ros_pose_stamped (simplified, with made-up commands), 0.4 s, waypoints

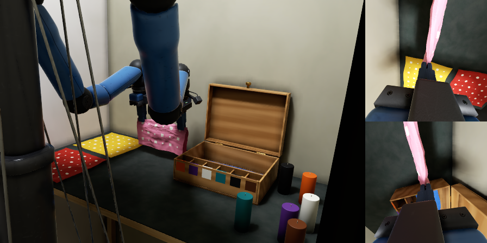R 580 -10 164, 14 0 -99, 99 0 14, 2. L 581 191 163, 13 -1 -99, -99 1 -13, 2. Base. Camera -471 -614 527, 84 48 -27, 51 -86 4
right_pose: {position: {x: 0.5805, y: -0.0096, z: 0.1644}, orientation: {x: 0.707, y: 0.704, z: 0.051, w: 0.051}}
right_gripper: {position: 0.0024}
left_pose: {position: {x: 0.5807, y: 0.1906, z: 0.1632}, orientation: {x: -0.702, y: 0.709, z: -0.048, w: 0.045}}
left_gripper: {position: 0.0024}
base: {forward: 0.0000, left: 0.0000, turn_left: 0.000}

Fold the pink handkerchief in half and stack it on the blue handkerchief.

right_pose: {position: {x: 0.5823, y: -0.0365, z: 0.2151}, orientation: {x: 0.700, y: 0.702, z: 0.094, w: 0.093}}
right_gripper: {position: 0.0000}
left_pose: {position: {x: 0.5805, y: 0.1648, z: 0.2139}, orientation: {x: -0.701, y: 0.702, z: -0.092, w: 0.090}}
left_gripper: {position: 0.0001}
